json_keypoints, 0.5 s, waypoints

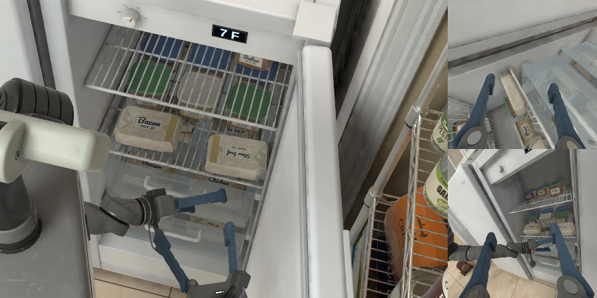R 294 132 523, -7 99 -9, 98 5 -19, 124. L 381 361 242, 90 23 -38, -44 36 -83, 124. Camera 128 -422 1596, 20 56 -81, 97 -22 9
{"right": {"points": [302.6, 12.9, 533.1, 223.5, 128.2, 536.4, 364.6, 135.9, 508.6]}, "left": {"points": [272.8, 333.7, 287.5, 349.1, 386.7, 182.8, 412.0, 335.3, 301.7]}}

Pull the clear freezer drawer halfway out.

{"right": {"points": [302.6, 12.9, 533.0, 223.4, 128.3, 536.4, 364.5, 136.0, 508.5]}, "left": {"points": [266.3, 320.8, 298.7, 310.0, 356.6, 170.7, 380.8, 400.5, 288.1]}}
